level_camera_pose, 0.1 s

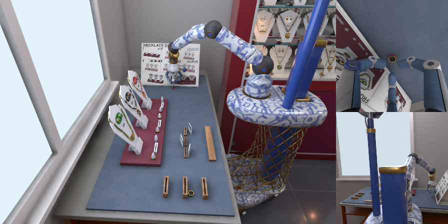R 34 686 1432, 0 100 0, -90 0 -44, 29, tips 0 -23 133, 19 11 132, -19 11 132. Base. Camera 1602, 0 55 84, 100 1 0
R508671608500600500410500456029t500500500i500500500m500500500 B500500500

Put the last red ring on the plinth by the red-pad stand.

R508674608500600500410500456028
